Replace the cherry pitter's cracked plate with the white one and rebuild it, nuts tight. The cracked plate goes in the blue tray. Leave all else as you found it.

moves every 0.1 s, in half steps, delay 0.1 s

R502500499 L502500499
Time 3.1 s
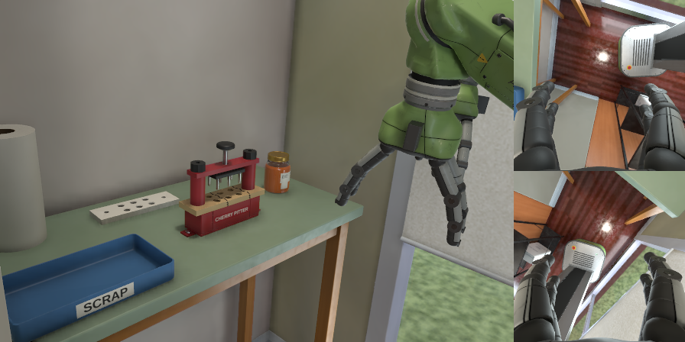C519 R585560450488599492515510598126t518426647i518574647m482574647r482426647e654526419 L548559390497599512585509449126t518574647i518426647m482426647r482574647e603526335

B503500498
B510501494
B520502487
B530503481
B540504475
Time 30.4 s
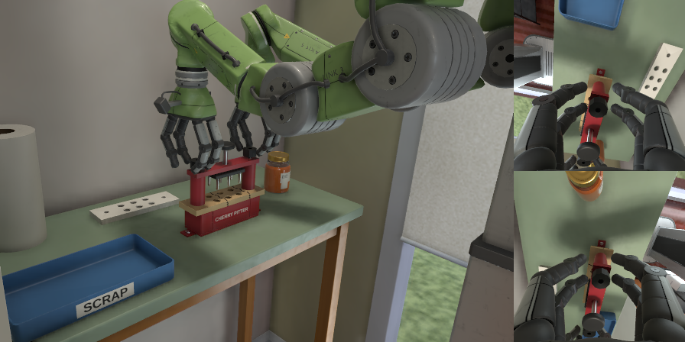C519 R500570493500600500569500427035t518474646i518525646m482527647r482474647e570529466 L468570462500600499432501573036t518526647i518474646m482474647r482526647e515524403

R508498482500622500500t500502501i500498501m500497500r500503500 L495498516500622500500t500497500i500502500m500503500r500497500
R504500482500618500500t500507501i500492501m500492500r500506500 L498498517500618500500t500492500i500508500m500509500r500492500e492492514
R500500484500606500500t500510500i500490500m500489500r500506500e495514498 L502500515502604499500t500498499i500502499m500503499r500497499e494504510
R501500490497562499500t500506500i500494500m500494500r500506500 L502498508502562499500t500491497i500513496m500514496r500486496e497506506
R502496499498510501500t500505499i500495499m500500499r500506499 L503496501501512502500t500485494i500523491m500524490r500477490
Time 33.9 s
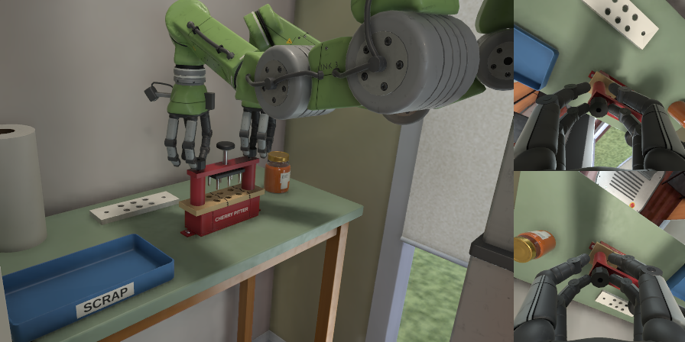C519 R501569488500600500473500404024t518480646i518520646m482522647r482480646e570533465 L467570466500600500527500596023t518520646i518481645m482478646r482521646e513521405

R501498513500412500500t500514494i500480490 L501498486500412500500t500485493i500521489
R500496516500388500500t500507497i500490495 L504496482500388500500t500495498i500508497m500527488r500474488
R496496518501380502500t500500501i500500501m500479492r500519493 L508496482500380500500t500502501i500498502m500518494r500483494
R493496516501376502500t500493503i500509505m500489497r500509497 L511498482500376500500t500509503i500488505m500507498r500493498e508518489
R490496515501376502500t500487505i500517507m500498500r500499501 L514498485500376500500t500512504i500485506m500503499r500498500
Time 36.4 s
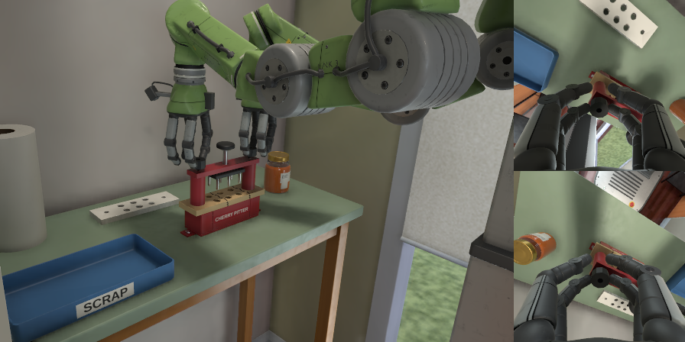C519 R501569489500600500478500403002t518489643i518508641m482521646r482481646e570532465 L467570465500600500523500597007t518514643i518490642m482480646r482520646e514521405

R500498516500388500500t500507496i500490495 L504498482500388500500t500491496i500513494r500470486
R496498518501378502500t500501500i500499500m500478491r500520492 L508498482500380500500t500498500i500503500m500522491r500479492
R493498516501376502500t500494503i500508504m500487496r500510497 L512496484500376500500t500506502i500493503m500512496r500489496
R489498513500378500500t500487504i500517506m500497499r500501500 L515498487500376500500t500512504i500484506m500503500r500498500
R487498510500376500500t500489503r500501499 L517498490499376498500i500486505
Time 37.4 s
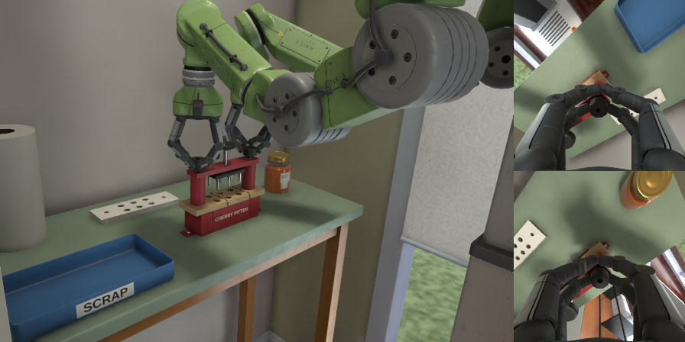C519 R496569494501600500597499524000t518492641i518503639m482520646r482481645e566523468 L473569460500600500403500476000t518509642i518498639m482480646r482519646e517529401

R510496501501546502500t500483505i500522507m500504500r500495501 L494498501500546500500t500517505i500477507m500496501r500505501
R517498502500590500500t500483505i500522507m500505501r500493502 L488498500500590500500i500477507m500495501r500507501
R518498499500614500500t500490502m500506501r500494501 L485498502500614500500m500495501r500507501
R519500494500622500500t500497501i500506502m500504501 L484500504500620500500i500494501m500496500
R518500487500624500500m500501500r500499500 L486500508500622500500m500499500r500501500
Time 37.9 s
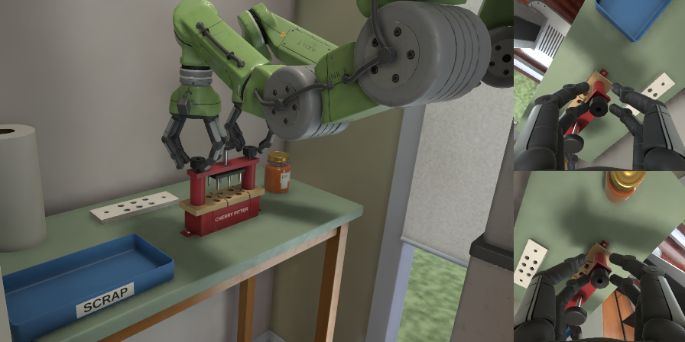C519 R498569494500600500597500474033t518475646i518524646m482525646r482475647e568526467 L470569460500600500404500527033t518525646i518476647m482475647r482525647e516526401

R516500484500624500500 L490498510500624500500
R512498484500624500500r500501500 L492498514501624502500
R508498482500622500500t500503500i500496500m500497500r500503500 L495498516501622502500t500497500i500503500m500503500r500497500e492490514
R504498482500616500500t500508500i500494500m500492500r500508500e496512497 L500498516500618500500t500492500i500509500m500509500r500492500e492500514
R502500483499604498500t500505500i500494499m500490500r500510500 L502498515500604500500t500498499i500503499m500504499r500497499
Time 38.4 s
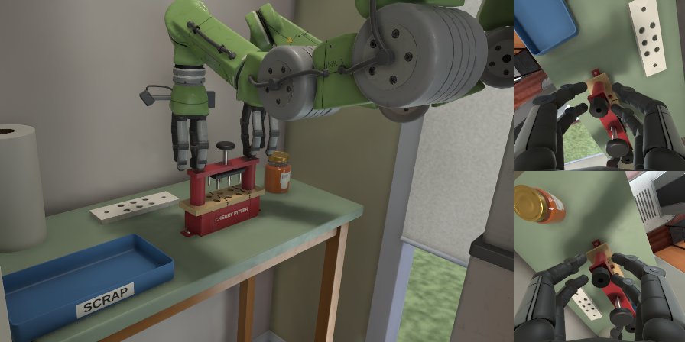C519 R501569491499600501519501402034t518475647i518525647m482525647r482475647e570533466 L467569464500600500480500598034t518525647i518475647m482474647r482526647e514521404

R501500490497562499500t500505500i500494500m500495500r500505500 L500496509503562501500t500491497i500514495m500514495r500486495
R502500499500512500500t500505500i500494500m500501500r500501500 L503498501503512501500t500496500i500503500m500501500r500499500
R502500508500454500500t500503499i500495499m500493498r500506498 L502498492500454500500t500497501i500502501r500501500
R502500512500410500500t500509496i500487494m500482494r500517494 L501498486500410500500t500499502i500500503m500499501r500501501
R500500516500388500500t500515493i500478489m500471488r500527488 L504500482500388500500t500497499i500506498m500510497r500490498
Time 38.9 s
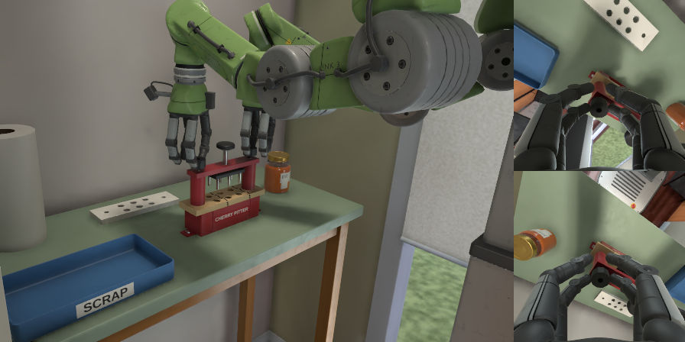C519 R501569489500600500485500401016t518484647i518516647m482522647r482480647e570533466 L467569465500600500515500599016t518516646i518484646m482478647r482522646e514521405

R496498518500380500500t500517491i500475486m500467484r500532484 L508500482500380500500t500488495i500519492m500523491r500478492e506516490
R493498516500376500500t500512494i500483491m500467484 L512498484500376500500t500481490i500528484m500533484r500468485
R489498513501376502500t500504498i500494498m500475490r500523490 L515498487500376500500t500485492i500522488
R487498510501376502500t500496501i500504502m500485495r500513495 L519498489500376500500t500493496i500510494m500528487r500474488
R486498508501378502500t500490503i500512504m500494498r500505498 L519498494499378498500t500501500i500501500m500518493r500484494
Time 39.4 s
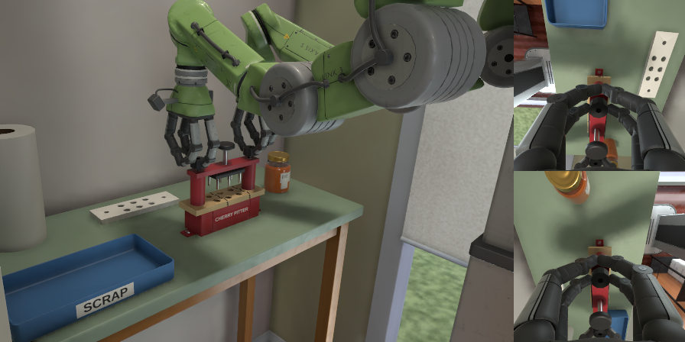C519 R500569493500600500579500439000t518493642i518504641m482521647r482482646e569527467 L469569461500600500421499561000t518508642i518497640m482479646r482519646e515526402

R486498503500382500500i500512504r500505499e495490503 L520498498499382498500t500508502i500490504m500508498r500494498e505506497
R487498501500394500500t500497501i500505502m500489497r500510497e492500502 L519496501500394500500t500509503i500487505m500505499r500497499e505498497
R491494500500434500500t500510496i500488495m500477491r500522491e492504502 L513494502500434500500i500489504e503492498
R498492501t500519492i500475487m500467484r500533484e494504501 L505492502500474500500t500496498i500505497m500516494r500485494e500490500
Rm500467484r500534483 Lt500485493i500520489m500528487r500473488
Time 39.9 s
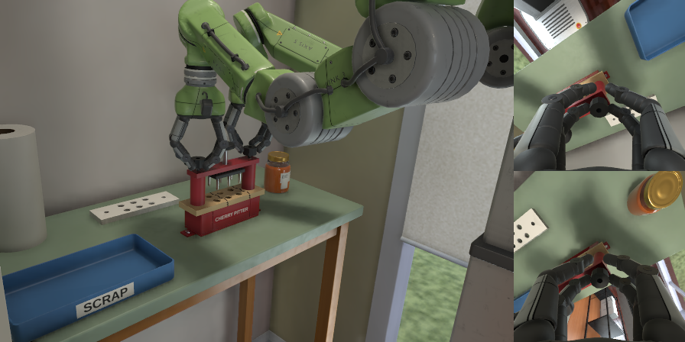C519 R496569494500600500596500527008t518487644i518511644m482520647r482480647e566525468 L473569460500600500404500473014t518516645i518487645m482479647r482521646e517528401

Rt500509495i500486492 Lt500482491i500525486m500533484r500468485
Rt500503498i500494497m500475489r500525489 Lt500488494i500517491m500532485
Rt500496502i500504502m500485495r500515495 Lt500496499i500505498m500523491r500477491
Rt500489504i500513505m500495499r500505499 Lt500503502i500496503m500513496r500487496
Lt500510504i500487506m500504500r500497500
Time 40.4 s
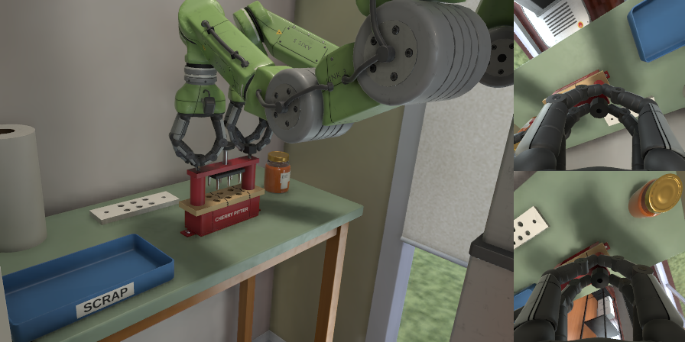C519 R496568494500600500596500528000t518492642i518504641m482520646r482481646e566525468 L473568460500600500404500472000t518508642i518497640m482480646r482520646e517527401

Rt500495501i500507502m500491497r500509497 Lt500509503m500504499
Rt500509496i500489495m500479492r500521492 Lt500504501i500494502m500508497r500492498
Rt500518492i500476488m500468485r500532485 Lt500490496i500512494m500521491r500479492
Rt500517492i500476487m500466483r500533483 Lt500481492i500525487m500532485r500468485
Rt500510495i500485492 Lt500483492i500523487m500531484r500468484
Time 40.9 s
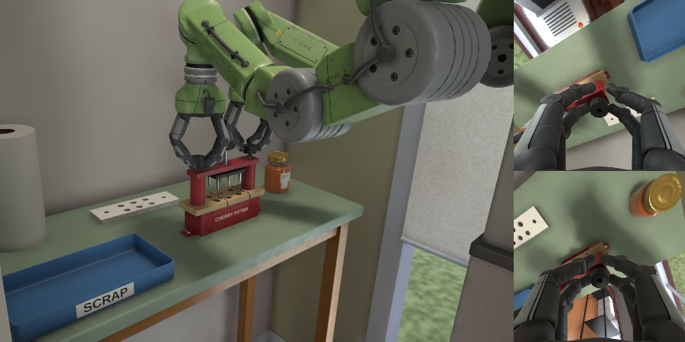C519 R496568494500600500596500528000t518492642i518505641m482520647r482481647e566525468 L473568460500600500404500472009t518514644i518489644m482480646r482521646e517527401

Rt500503499i500496499m500476490r500524490 Lt500490495i500514492m500531485r500469485
Rt500496502i500506503m500486495r500514495 Lt500498498i500504498m500522491r500478491
Rt500490504i500513506m500494499r500505499 Lt500505501i500495502m500512496r500488496
Ri500512504 Lt500510503i500487505m500503499r500497499
Rt500498501i500502501m500487496r500512496 Li500487505r500496499
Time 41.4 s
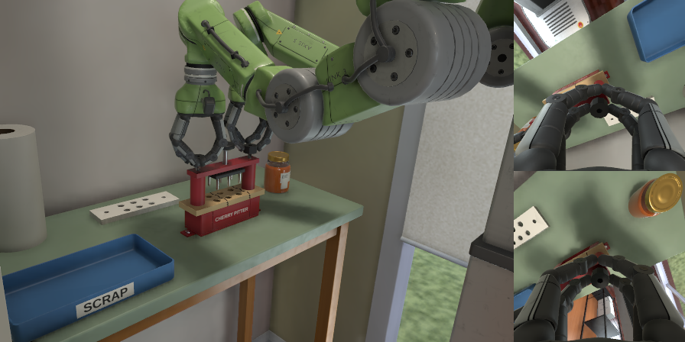C519 R496568494500600500596500528003t518489643i518508643m482521647r482480647e566525468 L473568460500600500404500472000t518509642i518496640m482481646r482521646e517527401

Rt500511495i500485492m500475489r500524489 Lt500501501i500497502m500510497r500489497
Rt500519491i500474486m500466483r500534483 Lt500489496i500514493m500523491r500477491
Ri500479488 Lt500481492i500526486m500532485r500468485
Rt500506497i500491496m500471487r500528487 Lt500485493i500521488
Rt500499500i500501501m500481493r500519493 Lt500491495i500513493
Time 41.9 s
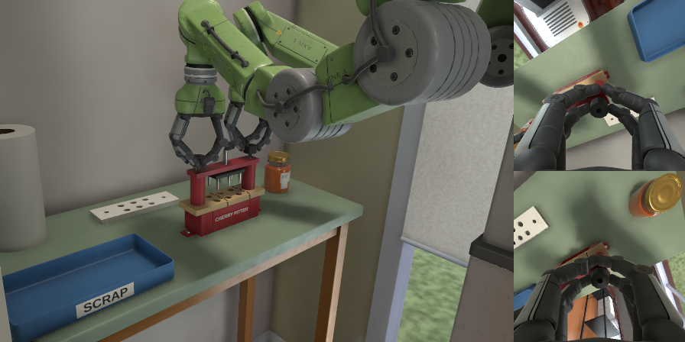C519 R496568494500600500596500528000t518492642i518503640m482520646r482481646e566525468 L473568460500600500404500472000t518508642i518497640m482481646r482520646e517527401

Rt500492503i500511505m500491498r500509498 Lt500498499i500504499m500522491r500478491
Rt500490504i500514506m500494499r500505499 Lt500505502i500494503m500512496r500488496
Rt500493503i500511504 Lt500511503i500486505m500503499r500497499
Rt500505498i500493497m500481493r500519493 Lt500509503i500487505
Rt500517493i500478489m500470486r500530486 Lt500497499i500503499m500516494r500483494
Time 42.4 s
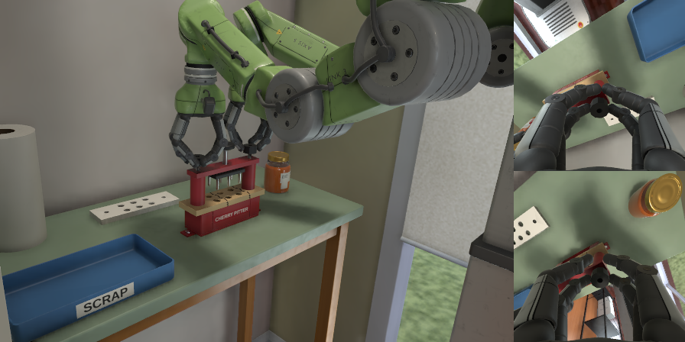C519 R496568494500600500596500528015t518483645i518515645m482521647r482480647e566525468 L473568460500600500404500472004t518512643i518493642m482480646r482521646e517527401

Rt500518491i500475486m500466483r500534483 Lt500484494i500520490m500528488r500472488
Rt500512494i500484491r500533483 Lt500482492i500525487m500532485r500468485
Rt500503499i500496498m500476490r500524490 Li500517490m500531485
Rt500495502i500505503m500486495r500514495 Lt500494497i500509495m500526488r500473488
Rt500490504i500513506m500494499r500505499 Lt500501500i500499501m500517494r500483494
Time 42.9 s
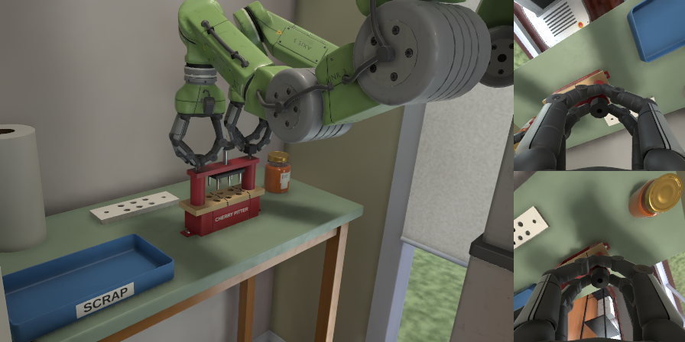C519 R496568494500600500596500528000t518493642i518504640m482520647r482481647e566525468 L473568460500600500404500472000t518508642i518497640m482481646r482520646e517527401

Rt500491503i500512505 Lt500508503i500490504m500507498r500493498
Rt500500499i500501500m500485495r500514495 Lt500510503i500487505m500503499r500496499
Rt500513494i500483491m500473488r500526488 Lt500508503i500489504r500496499
Rt500518491i500475486m500466483r500534483 Lt500496499i500505498m500515495r500484495
Rt500514494i500481490 Lt500485493i500521490m500527488r500473488
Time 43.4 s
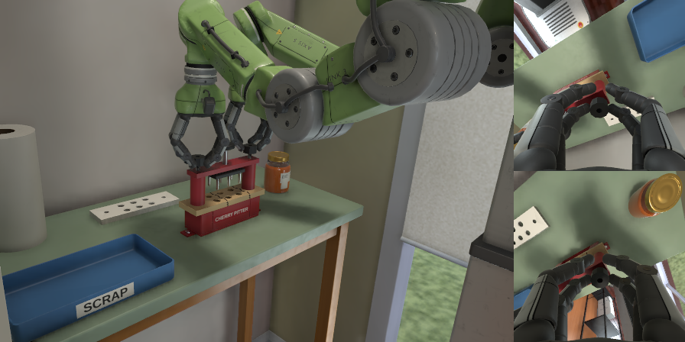C519 R496568494500600500596500528004t518489643i518509643m482520647r482481647e566525468 L473568460500600500404500472015t518517645i518486644m482479646r482521646e517527401

Rt500508496i500489494m500469485r500531485 Lt500481492i500526487m500532485r500468485
R502496499t500501500i500498500m500478491r500522491 Lt500487494i500518490r500469485
R502494499t500494502i500507503m500488496r500512496 L502494499t500495498i500507497m500525490r500476490
R504492500t500489504i500513505m500494499r500505499 L500490496t500502501i500497502m500515495r500485495
R511488503500506500500t500491503 L493486492500504500500t500509503i500488505m500505499r500496499
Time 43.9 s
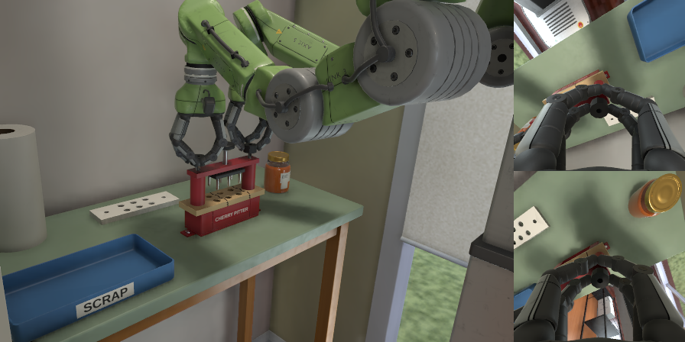C519 R496568494500600500596500528000t518491642i518505641m482521647r482481646e566525468 L473568460500600500404500472000t518508642i518497640m482481646r482520646e517527401

R522490511500516500500t500501500i500499500m500485495r500515495 L485488486500512500500t500510503i500487505m500504499r500497499
R536498519500528500500t500514494i500483492m500473488r500527488 L474498478500526500500t500505502i500492503m500507498r500494498
R548518524500542500500t500519491i500475487m500466483r500534483 L464518470500540500500t500492497i500510495m500519493r500481493
R554544522500556500500t500514493r500533483 L459542468500554500500t500482492i500524487m500530486r500469486
R553570516500566500500t500504498i500493496m500473488r500527488 L458568471500564500500t500483492i500524487m500531485r500468485
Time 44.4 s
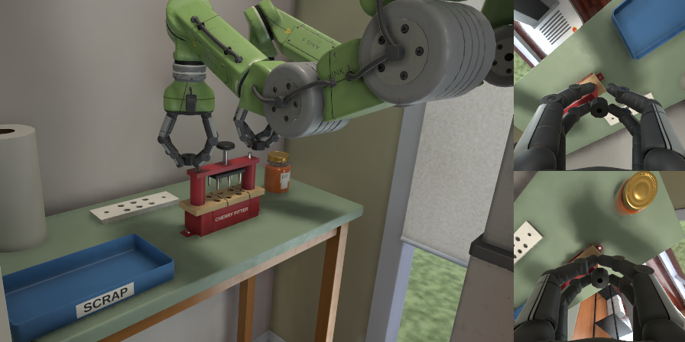C519 R504569498500600500600500504000t518493641i518504640m482520646r482481646e573529468 L466569455501600500400501494004t518512643i518492643m482480646r482521646e516526399

R544590505500570500500t500497502i500502502m500483494r500517494 L465590478501570502500t500491496i500513493m500529486r500471486
R537600497502570499500t500490504i500512505m500493498r500507498 L472602483501572502500t500499500i500502500m500520492r500480493
R532602491502568499500i500513505m500494498r500505498 L478604485501570502500t500506502i500493504m500510497r500490497
R526594490500562500500t500495502i500508503m500491498r500508498 L481596487501564502500t500510503i500487505m500503499r500497499
R520580491500548500500t500508497i500490496m500479492r500521492 L488580491501552502500
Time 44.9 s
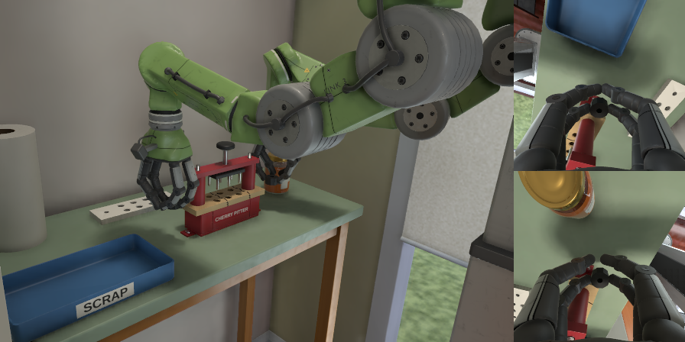C519 R513591499500600500587500450011t518485645i518512644m482521647r482480647e581541465 L458590450501600500412501548000t518510643i518496641m482480646r482520646e515533398

R515560494501534502500t500518492i500476488m500468485r500532485 L492560493502536503500t500499500i500501500m500513496r500487496
R510538497501518502500t500517492i500476487m500467484r500534483 L497538495501520502500t500487495i500517492m500525490r500475490
R503520498501508502500t500509495i500486492m500469485r500531485 L499520498501508502500t500486494i500519491m500526489r500475489
R502508499t500499500i500499499m500481492r500519492 L502510499t500499499i500503498m500515494r500486494
Rt500485503i500517505m500499498r500501498 Lt500514504i500482505m500499499r500500499
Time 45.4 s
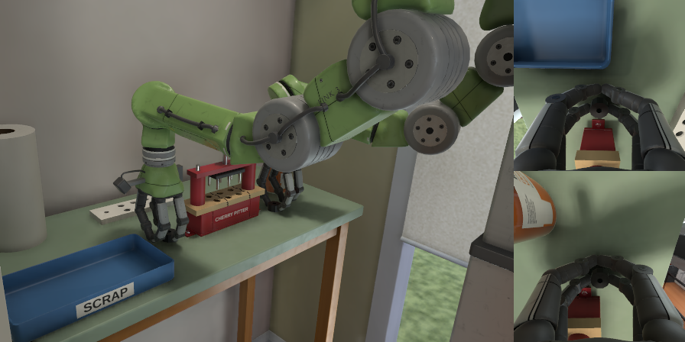C519 R516605498500600500570500429000t518493642i518503640m482520646r482481647e585546463 L456605449500600500430500571000t518508642i518497640m482480646r482520646e514536398

Rt500478504i500526506m500508500r500491500 Lt500520505i500475507m500492501r500508501
Rt500481504i500524506m500509500r500491500 Li500478505m500491501r500508501
Rt500490502i500514503m500508501r500491501 Lm500491501r500508501
Rm500504501r500496501 Lm500496500r500503500
Ri500501500m500500501r500499500 Lt500500499i500499500m500499500
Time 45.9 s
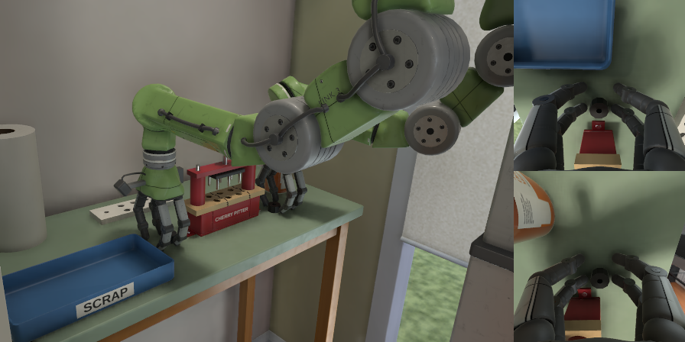C519 R516605498500600500570501429040t518471646i518528647m482528646r482473646e585546463 L456605449500600500430500571039t518528647i518473647m482472647r482528647e514537398

Rt500501500m500499500 Lt500499500m500501500
R502500499
Ri500499500
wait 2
R502492499e497512502 L502494499e498512501
R500486500 L502488499e498510501
R497472499e497506502 L502478499e498500501
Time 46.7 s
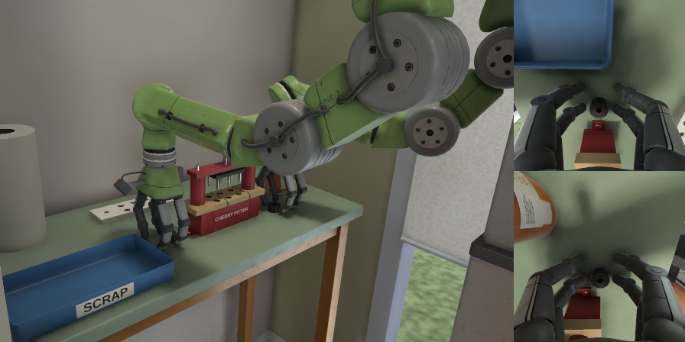C519 R516605498499600500570501429040t518472646i518528647m482528647r482472646e585547463 L456605449500600500430500571039t518528647i518472647m482472647r482528646e514537398

R492454502t500497500i500503500m500503500r500497500e486486508 L500466500t500503500i500497500m500498500r500502500e498494501
R487436505t500496500i500505500m500504500r500496500 L502462499t500509500i500492500m500492500r500508500
R480422509m500504500 L500454500t500514500i500486500m500487500r500513500
R472412507 L502452499t500516500i500483500m500483500r500517500
R466408501i500501500 L500450500
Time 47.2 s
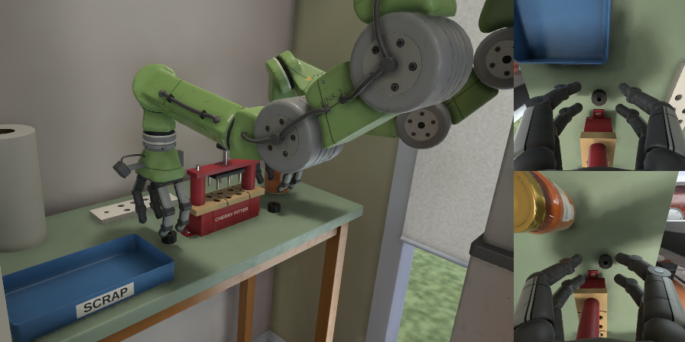C519 R513590500499600501570501429048t518468646i518532647m482531647r482468646e581544464 L456595449500600500430500571059t518538647i518463647m482463647r482537647e514536398

R461412488 L502456499i500493500
R456424474 L502464499
R449444458 L502476499r500501500
R444464445 L502484499
R439488436
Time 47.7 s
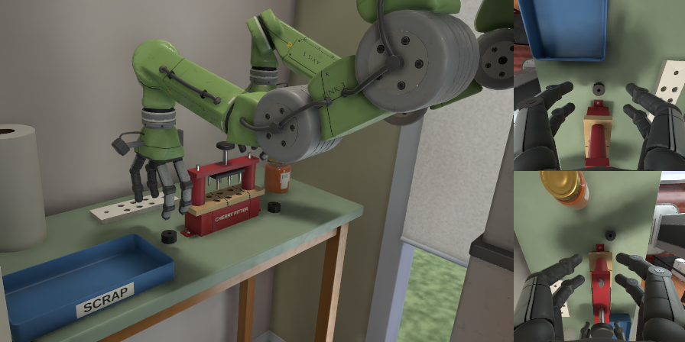C519 R501571493500600501570501429048t518468646i518532647m482532647r482468646e570534467 L456586449500600500430500571077t518546647i518454647m482453647r482547646e514533398

R438506434 Le498490501
R444516442
R455520452t500502500i500497500m500497500r500503500
R470518467t500508500i500492500m500492500r500508500
R484512479t500512500i500488500m500488500r500512500
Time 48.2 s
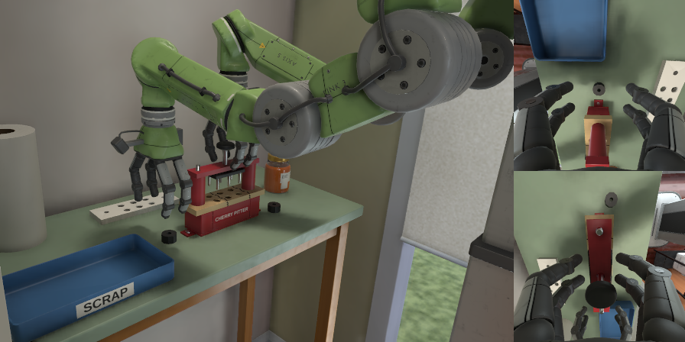C519 R486573479500600501570500429046t518469646i518531647m482531647r482469647e559533464 L456586449500600500430500571077t518546647i518454647m482453647r482547646e514531398

R495506491t500511500i500489500m500489500r500511500
R501502497t500508497i500487496m500487496r500513496
R503502501t500518492i500471487m500471487r500527488
Rt500529485i500457475m500457475r500542476
Rt500531484i500457474m500457474r500543474
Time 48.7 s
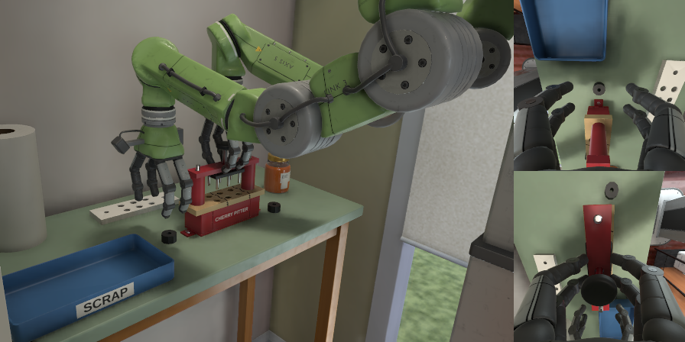C519 R484575477500600500570501429027t518478645i518521646m482521646r482479646e557534463 L456586449500600500430500571077t518546647i518454647m482453647r482547646e514531398

Rt500531483i500456473m500456473r500544473
R502498499
R502494499t500531484
R502490499
R502478499
R503466501
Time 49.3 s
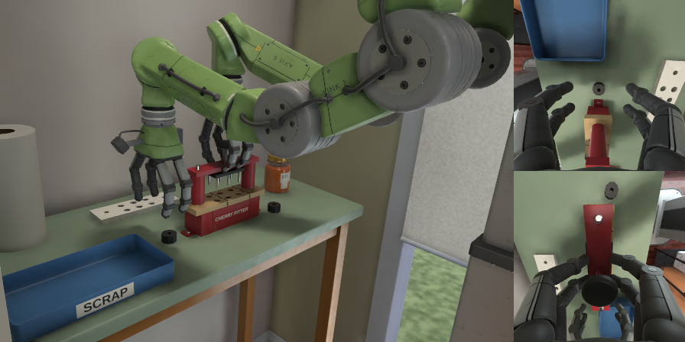C519 R484574477500600500570500429026t518480645i518521646m482521646r482479645e557534463 L456586449500600500430500571077t518546647i518454647m482453647r482547646e514531398

R502452499
R503442501
R502436499
R503434501
R502440499
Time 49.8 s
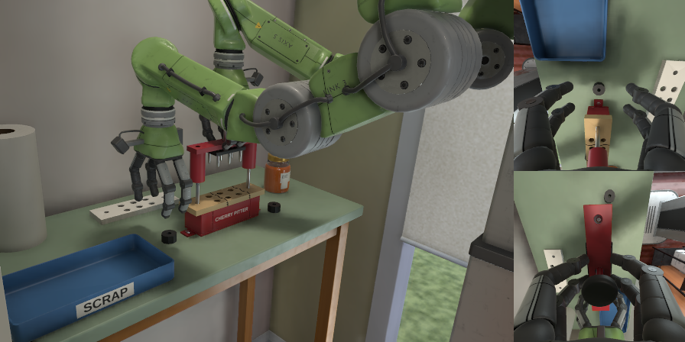C519 R484561477499600500570501429026t518480645i518521646m482521646r482479645e556527464 L456586449500600500430500571077t518546647i518454647m482453647r482547646e514531398

R502446499
R502462499
R503476501
R503488501
hold
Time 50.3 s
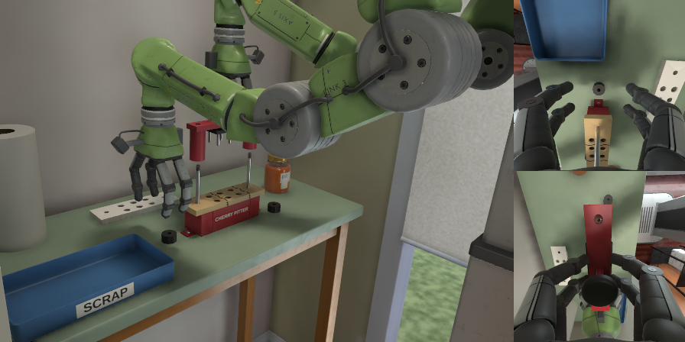C519 R484551477500600500570501429026t518480645i518521646m482521646r482479645e555517464 L456586449500600500430500571077t518546647i518454647m482453647r482547646e514531398

Re506466499
hold
R504498500 L504498500t500498500i500502500m500502500r500498500e498510501
R508496509 L510498506t500496500i500506500m500506500r500493500
R512494521 L517500513t500499500i500501500m500502500r500498500
R523492540 L528504525t500495500i500508500m500507500r500492500
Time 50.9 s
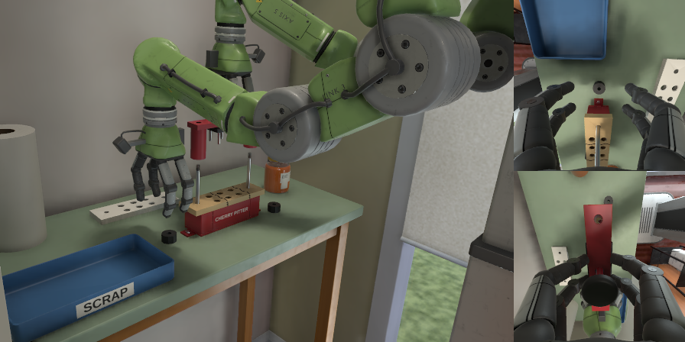C519 R485550479500600500570501429026t518480645i518521646m482521646r482479645e556516465 L457586450500600500430500571071t518544647i518457647m482457647r482543646e514533399

R531492558 L538508536t500501500i500498500m500499500r500502500
R540490579 L552508547m500498500
R546488589 L558510554
R549488594 L561512555
R548488593 L558512554
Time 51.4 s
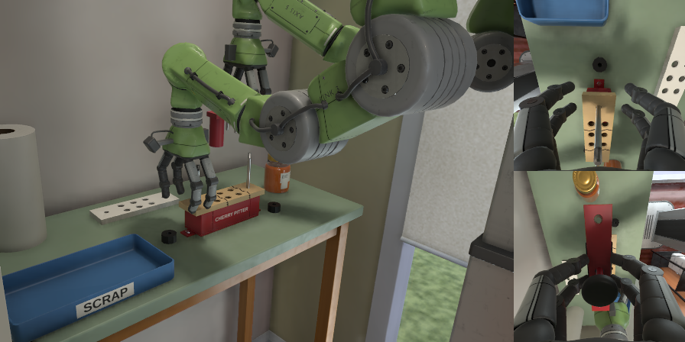C519 R493548497499600500570501429026t518480645i518521646m482521646r482479645e560514470 L468588461500600500430500571073t518544647i518456647m482456647r482544646e516534401

R542488582 L552512547
R533488566 L542514538t500497500i500503500m500502500r500497500
R524492546 L528512525t500492500i500508500m500508500r500491500
R517494530 L517512513t500488500i500512500m500512500r500488500
L506508503t500488500i500512500m500512500r500488500
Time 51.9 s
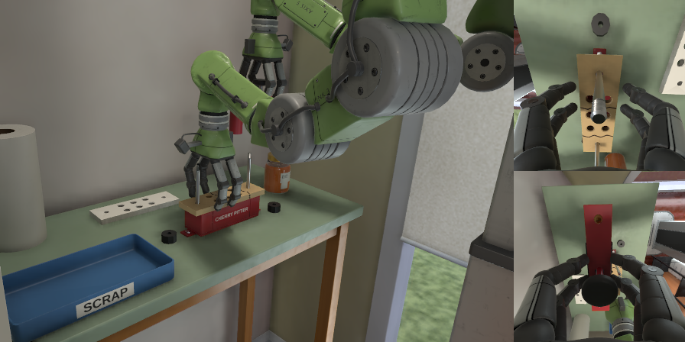C519 R502546515499600500570500429026t518480645i518521646m482521646r482479645e564511477 L479592472500600500430500571064t518540647i518460647m482459647r482540646e517536405

R503496501 L503504498t500497499i500505499m500505499r500495499
Lt500484496i500524494m500523494r500477494
Lt500471490i500542484m500542484r500459484
Lt500464486i500550477m500550477r500450477
R502498499 Lm500549478
Lr500452478
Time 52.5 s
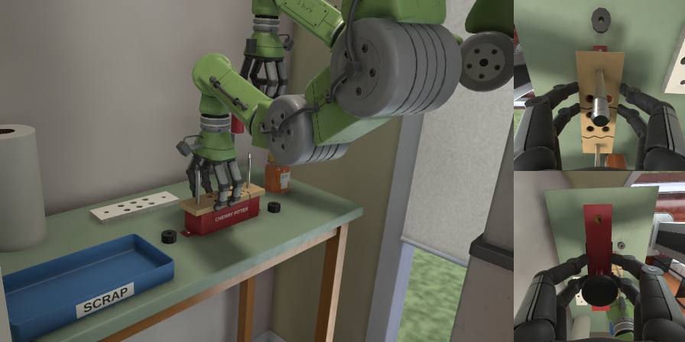C519 R502546516500600500570501429026t518480645i518521646m482521646r482479645e564511477 L479593472500600500430500571052t518534646i518465646m482465646r482533646e517537405

L502496499
L502492499
L502482499
L502472499
L502460499
L502450499
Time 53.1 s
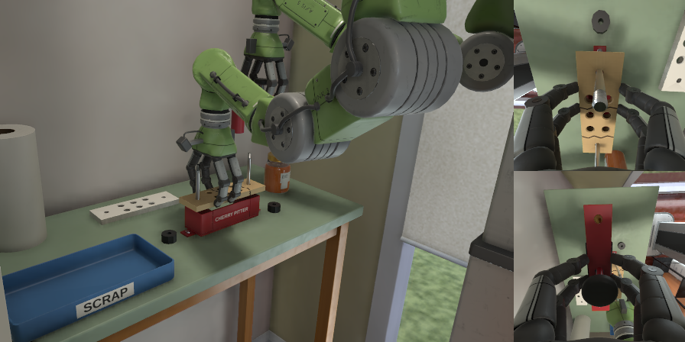C519 R502546516500600500570501429026t518480645i518521646m482521646r482479645e564511477 L479590472500600500430500571052t518533646i518465646m482465646r482533646e517536405

L501444497
L501440497
L502440499
L500440500
L502448499
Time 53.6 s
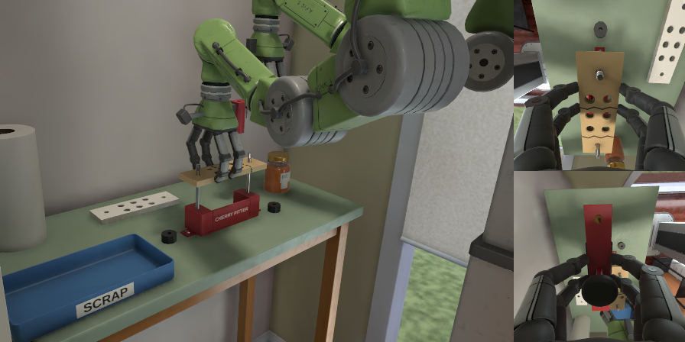C519 R502546516500600500570501429026t518480645i518521646m482521646r482479645e564511477 L479576472500600500430500571052t518533646i518465646m482465646r482533646e517530406

L502456499
L502468499
L502478499
hold
Rt500530485i500456472m500455472
